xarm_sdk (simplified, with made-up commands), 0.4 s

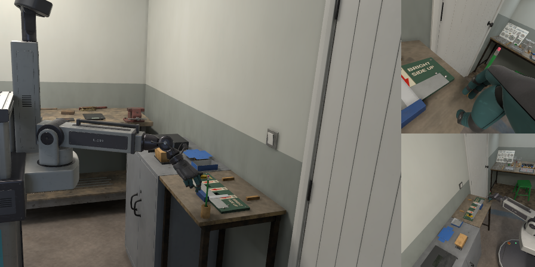R 609 -289 98, 31 7 -95, 34 -94 4, 30, tips 15 25 122, 23 70 123, 6 70 123, -8 32 78, -18 32 70. Base. Camera -11 -1730 739, 39 89 -24, 92 -38 7
arm.set_servo_cartesian([608.9, -289.1, 97.6, 177.3, -18.2, 20.5])
arm.set_gripper_position(275)
arm.move_thumb(14.9, 24.8, 122.0)
arm.move_index(23.3, 69.5, 122.5)
arm.move_middle(6.4, 70.3, 122.8)
arm.move_ring(-8.4, 31.5, 77.8)
arm.move_little(-17.9, 32.1, 69.7)
base.move(0.0, 0.0, 0.0)

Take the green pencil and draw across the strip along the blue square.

arm.set_servo_cartesian([584.4, -352.6, 106.6, 180.0, -21.9, 1.5])
arm.set_gripper_position(276)
arm.move_thumb(15.2, 24.5, 122.2)
arm.move_index(23.3, 69.0, 122.5)
arm.move_middle(5.9, 70.2, 122.8)
arm.move_ring(-8.4, 31.3, 77.0)
arm.move_little(-17.8, 32.7, 70.0)
